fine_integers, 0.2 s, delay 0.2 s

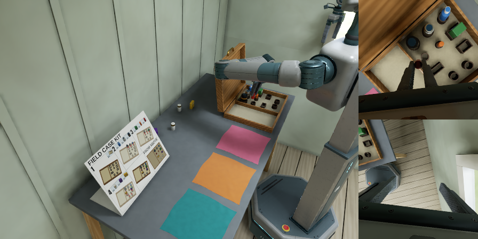R 404 -566 401, 0 0 -100, 0 -100 0, 128. L 505 8 119, 20 -3 -98, -15 -99 0, 22. Base. Camera -423 1299 1045, 64 -47 -61, -59 -81 0
40388,-56552,40102,-31401,2,39,12800,50526,781,11931,31027,-2413,3232,2165,0,0,0

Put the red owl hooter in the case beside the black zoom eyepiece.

40392,-56536,40107,-31408,7,15,12800,51156,-1940,9889,30960,-2640,3291,1685,-7,3,-3
